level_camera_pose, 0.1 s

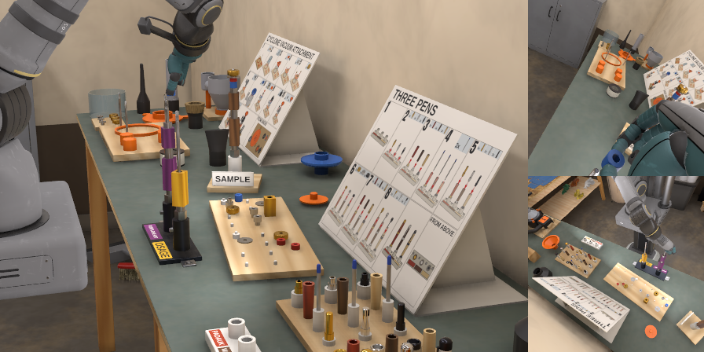R -170 297 1559, -29 96 3, 4 -2 100, 5, tips 15 26 90, 15 49 92, 5 36 57. Base. Camera 1339, 0 28 96, 100 1 0
R458574640471596503504498600005t500500500i500500500m500500500 B500500500

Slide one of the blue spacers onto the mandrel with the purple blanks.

R456575638471596503504498600002t500502499i500497499
